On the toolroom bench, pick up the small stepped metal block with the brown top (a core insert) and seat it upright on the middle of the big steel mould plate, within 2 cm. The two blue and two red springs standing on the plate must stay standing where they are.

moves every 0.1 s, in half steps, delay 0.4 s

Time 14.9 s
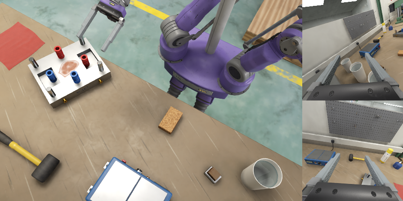C564 R458655374451531419414494550080e582654461 L625674277407507464468532589080e619645377

hold
R516508488502496501500
R540520469504492501500
R558530456504488499500
R571540447506484500500
R576546442508480500500
R579548441508478500500
R578548443509476498500
R578550443511474499500
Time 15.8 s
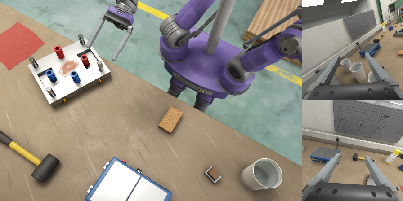C564 R467660366457534416410493543080e581655470 L625674277407507464468532589080e619645377

R578552443511474499500
R578552445511472499500
R575552446513472499500
R577554447513472499500
R577556447513470499500
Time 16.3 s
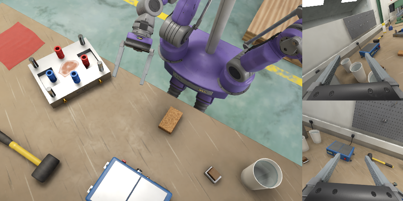C564 R489674350476541412403489522080e565654489 L625674277407507464468532589080e619645377

R577556447513470499500
R577556447513470499500
R576556448513470499500
R574556450511470499500
R574556450511470499500
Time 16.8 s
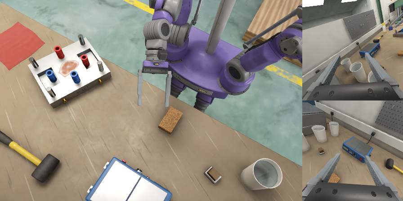C564 R510689335499551414401489494080e547649487 L625674277407507464468532589080e619645377

R573558452513470499500
R572558451512472501500
R572558451511472499500
R572560451511474499500
R569560453510476501500
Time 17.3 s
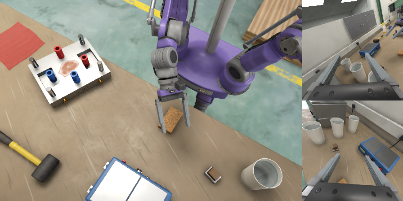C564 R531705320523560423407491465080e535642470 L625674277407507464468532589080e619645377

R569560453510476501500
R567562454511478499500
R562562455509480498500
R552558460506484500500
R544552467504486501500
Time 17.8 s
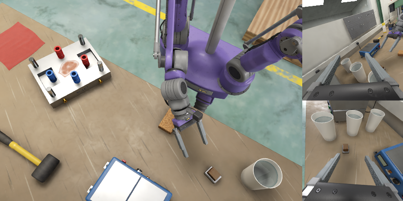C564 R551722307540567438418495443080e529641444 L625674277407507464468532589080e619645377

R529534479504492501500
R511514491
hold
hold
hold
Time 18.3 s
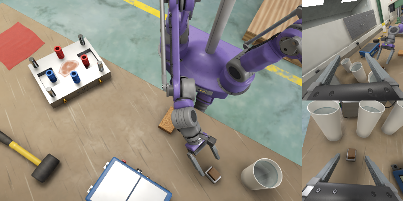C564 R566737295549571449428499430080e529646420 L625675277407507464468532589080e619645377

hold
R510516492
R521530485500504500500
R523534484500506500500
R521532485500504500500
R514526485500504500500
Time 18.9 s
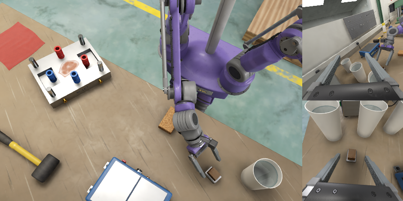C564 R567738295549571450429500430080e530647417 L625674277407507464468532589080e619645377

R510520488
R506510493
hold
hold
hold
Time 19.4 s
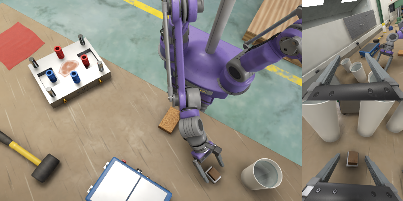C564 R572747291547571448426500433080e532651410 L625674277407507464468532589080e619645377

R500500500500500500460
R500500500500500500460
R500500500500500500460
R500500500500500500460
R500500500500500500460
R500500500500500500460
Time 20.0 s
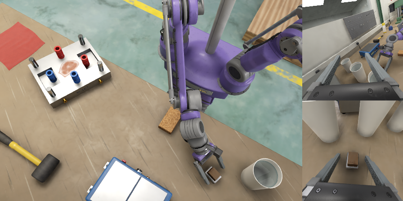C564 R573748290547571448426500433076e532651409 L625674277407507464468532589080e619645377

hold
hold
R500492500
R499474502
R497452503
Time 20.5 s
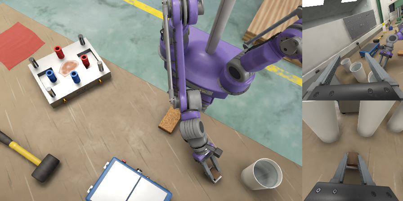C564 R573748290547571448426500433030e532651409 L625674277407507464468532589080e619645377

R492434508
R487428511
R482434512
R485454510
R492478506
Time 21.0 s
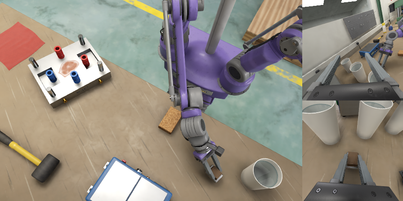C564 R572741290547572448426500433030e532650412 L625675277407507464468532589080e619645377

hold
hold
R471486521498506499500
R440474544498514499500
R422468557499518498500
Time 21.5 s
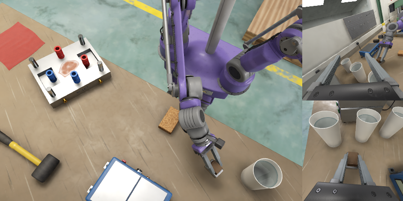C564 R569729293547571448426500433030e530646420 L625674277407507464468532589080e619645377

R415466560500520500500
R413468559500522500500
R415468560500524500500
R413466561500526500500
R413466561500528500500
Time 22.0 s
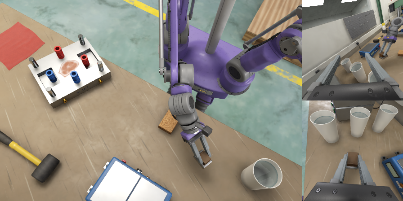C564 R556724302542571443419500441030e529643432 L625674277407507464468532589080e619645377

R413468561500530500500
R410470562500530500500
R408474562498532499500 L500500500
R408478562498532499500
R408482564500532500500
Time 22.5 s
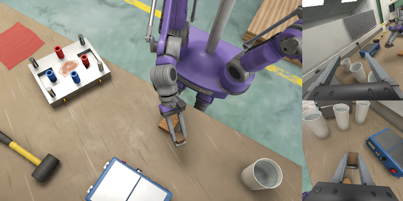C564 R531715319526571435407500463030e531640455 L625674277407507464468532589080e619645377

R408486564500534500500
R407490566499534502500
R405494565499534502500
R405496565500534500500
R405498565500532500500
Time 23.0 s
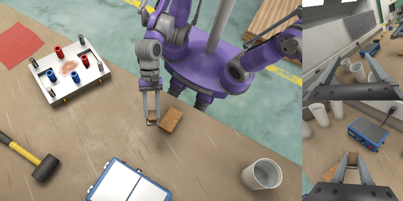C564 R506710336506571430400501492030e542643472 L624674277407507464468532589080e619645377

R405498567500532500500
R407498568500534500500
R407496568502532501500
R407496568501530502500
R406498570499530502500
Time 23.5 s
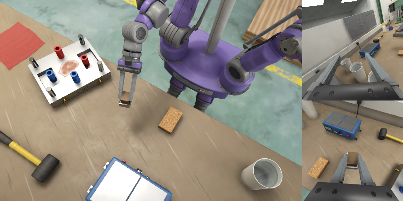C564 R480709355484571431403501523030e558646474 L624674277407507464468532589080e619645377

R406498570500530500500
R406496570500528500500
R406496570500526500500
R409498568500526500500
R409500568501524502500
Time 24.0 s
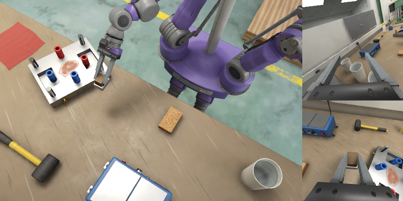C564 R455709374465571439413500550030e566647463 L624674277407507464468532589080e619645377

R409508568501520502500
R414520565500516500500
R426542556500510500500
R440560546
R460568531
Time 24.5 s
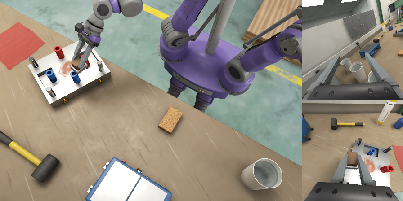C564 R430710392452571449427500569030e560644449 L624674277407507464468532589080e619645377

R479566517
R492556508
R497546503
R499532502
R501520502
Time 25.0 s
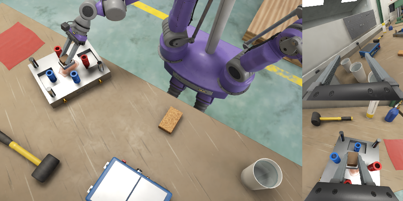C564 R413725405449571452432500573030e541641441 L624674277407507464468532589080e619645377

R502508501
R502500501
hold
hold
R500502500500500500536
